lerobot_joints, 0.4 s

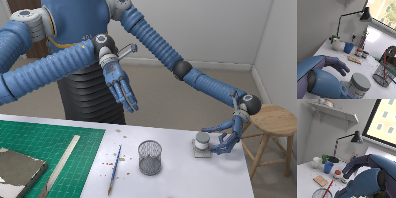R joints 91 44 -74 125 25 -99 109, 749 -135 241, 54 15 -82, 73 -56 38, 72, tips 15 -2 143, 24 85 142, 6 85 142, -9 31 70. L joints 58 19 -25 62 100 -74 4, 901 102 49, -45 -81 -39, -87 50 -5, 88, tips 15 10 141, 24 -93 142, 6 -93 142, -9 -32 70. Torso joints 235. Camera 1271 -468 735, -63 48 -61, 61 79 -1
{"right_j1.pos": 90.5, "right_j2.pos": 43.7, "right_j3.pos": -74.4, "right_j4.pos": 125.4, "right_j5.pos": 25.0, "right_j6.pos": -99.2, "right_j7.pos": 109.1, "right_grip.pos": 62, "right_thumb_x.pos": 14.7, "right_thumb_y.pos": -2.2, "right_thumb_z.pos": 142.5, "right_index_x.pos": 24.1, "right_index_y.pos": 84.5, "right_index_z.pos": 142.0, "right_middle_x.pos": 6.3, "right_middle_y.pos": 85.0, "right_middle_z.pos": 142.4, "right_ring_x.pos": -9.0, "right_ring_y.pos": 31.1, "right_ring_z.pos": 70.0, "left_j1.pos": 58.3, "left_j2.pos": 19.3, "left_j3.pos": -25.1, "left_j4.pos": 62.1, "left_j5.pos": 100.3, "left_j6.pos": -73.9, "left_j7.pos": 3.9, "left_grip.pos": 76, "left_thumb_x.pos": 14.8, "left_thumb_y.pos": 10.2, "left_thumb_z.pos": 141.5, "left_index_x.pos": 23.8, "left_index_y.pos": -93.2, "left_index_z.pos": 142.2, "left_middle_x.pos": 6.3, "left_middle_y.pos": -93.1, "left_middle_z.pos": 141.9, "left_ring_x.pos": -8.6, "left_ring_y.pos": -31.6, "left_ring_z.pos": 70.5, "t1.pos": 234.6}

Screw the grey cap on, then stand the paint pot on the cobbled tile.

{"right_j1.pos": 90.5, "right_j2.pos": 43.7, "right_j3.pos": -74.4, "right_j4.pos": 125.5, "right_j5.pos": 24.9, "right_j6.pos": -99.2, "right_j7.pos": 109.1, "right_grip.pos": 62, "right_thumb_x.pos": 14.8, "right_thumb_y.pos": -2.0, "right_thumb_z.pos": 142.6, "right_index_x.pos": 24.1, "right_index_y.pos": 84.5, "right_index_z.pos": 141.9, "right_middle_x.pos": 7.0, "right_middle_y.pos": 85.1, "right_middle_z.pos": 142.4, "right_ring_x.pos": -9.0, "right_ring_y.pos": 31.1, "right_ring_z.pos": 70.1, "left_j1.pos": 65.2, "left_j2.pos": 22.6, "left_j3.pos": -27.5, "left_j4.pos": 61.0, "left_j5.pos": 95.2, "left_j6.pos": -77.1, "left_j7.pos": 4.9, "left_grip.pos": 76, "left_thumb_x.pos": 14.5, "left_thumb_y.pos": 9.9, "left_thumb_z.pos": 141.7, "left_index_x.pos": 24.1, "left_index_y.pos": -93.0, "left_index_z.pos": 142.4, "left_middle_x.pos": 6.4, "left_middle_y.pos": -93.6, "left_middle_z.pos": 142.0, "left_ring_x.pos": -8.6, "left_ring_y.pos": -31.8, "left_ring_z.pos": 70.2, "t1.pos": 234.7}
